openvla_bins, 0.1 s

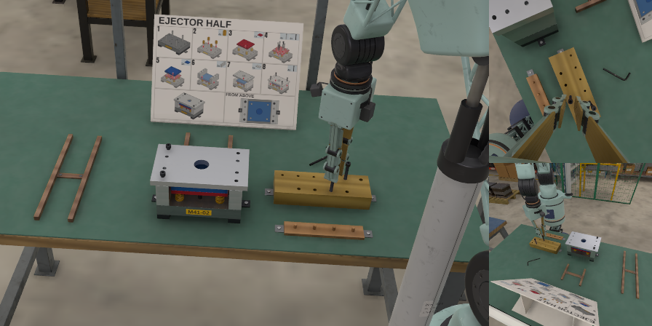R 218 14 1533, -5 78 62, 53 -51 68, 22. Base. Camera 1069, 5 -78 -63

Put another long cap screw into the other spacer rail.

128 128 128 128 128 128 31 128 128 128
